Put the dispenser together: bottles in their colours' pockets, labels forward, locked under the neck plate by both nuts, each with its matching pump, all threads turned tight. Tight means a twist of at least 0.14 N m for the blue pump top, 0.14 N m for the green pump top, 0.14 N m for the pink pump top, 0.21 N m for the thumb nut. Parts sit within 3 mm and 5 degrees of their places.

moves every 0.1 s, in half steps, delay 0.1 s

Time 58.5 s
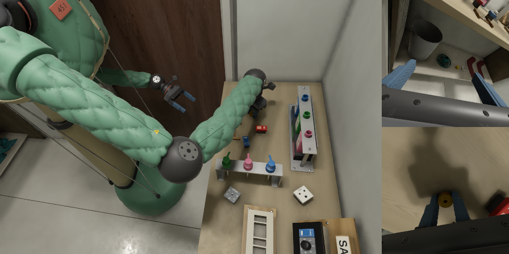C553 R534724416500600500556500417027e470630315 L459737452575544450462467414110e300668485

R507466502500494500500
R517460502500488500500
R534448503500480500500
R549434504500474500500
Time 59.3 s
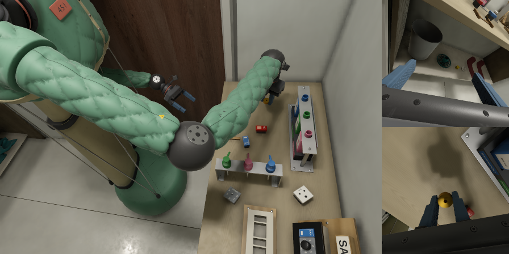C553 R550703417500600500578500437026e479617317 L459737452575544450462467414110e300668485

R579434505500464500500
R581436504500464500500
R579442505499466498500e536460551
R583442504499466498500e537456555
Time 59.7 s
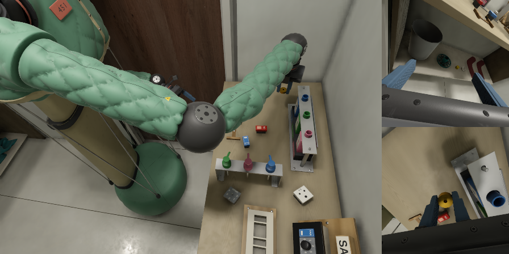C553 R567691418499600500591501458026e486609324 L459737452575544450462467414110e300668485

R576452505500468500500e531464557
R563462505500472500500
R547472503500482497500
R528484503500492497500
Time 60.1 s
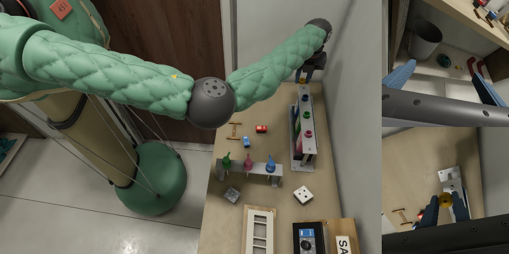C553 R582682420499600500598501479026e492601334 L459737452575544450462467414110e300668485

R512492498
hold
R497496500500500500500
hold
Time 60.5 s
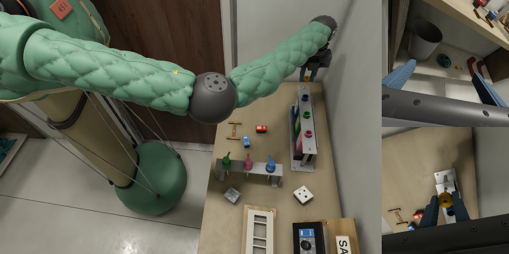C553 R585681420500600500598500481026e493600337 L459737452575544450462467414110e300668485

R498498501
R497506500
R497514500
R499522498498500501500
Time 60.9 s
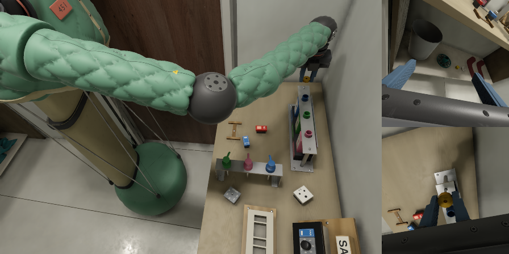C553 R585682420500600500598500481026e493601337 L459737452575544450462467414110e300668485

R499526498
R497524500497500500500
R497518500
R496512501
